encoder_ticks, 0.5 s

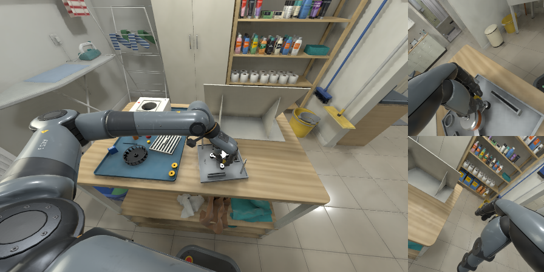R joints 6 81 52 103 -94 111 -172, 381 -419 371, 1 0 -100, 100 0 1, 96, tips 17 -13 122, 29 106 123, 6 107 125, -18 107 121. L joints 61 63 -62 127 95 -55 -21, 445 22 61, 0 0 -100, 2 100 0, 4, tips 17 -36 123, 24 -56 125, 6 -57 124, -13 -42 57. Torso joints 595. Base. Head 15 45. Camera 129 20 512, 68 18 -71, 25 -97 0
2120,2970,2638,3225,978,3315,88,96,17,-13,122,29,106,123,6,107,125,-18,107,121,2741,2770,1343,3489,3126,1426,1810,4,17,-36,123,24,-56,125,6,-57,124,-13,-42,57,595,0,0,2048,2214,2563

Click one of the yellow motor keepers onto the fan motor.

2120,2970,2638,3225,978,3315,89,96,17,-13,122,29,106,124,6,107,125,-18,107,121,2686,2808,1364,3515,3127,1498,1758,0,20,-62,112,23,-41,119,6,-46,118,-13,-42,57,595,0,0,2048,2214,2563
